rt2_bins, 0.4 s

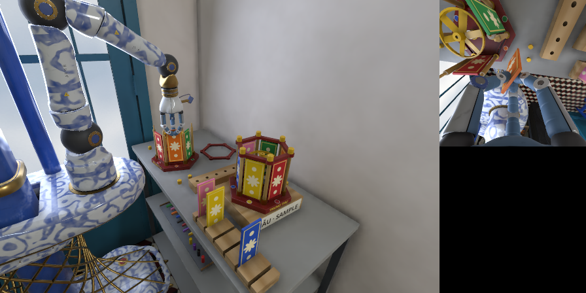R 363 -6 205, 2 4 -100, -38 -93 -4, 1, tips 0 -12 146, 5 5 145, -5 4 146. Base. Camera 55 -745 542, 52 72 -46, 81 -58 2

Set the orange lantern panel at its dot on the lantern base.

0 142 162 116 128 128 127 246 128 128 128 128 128 128 128 128 128 128 128 128
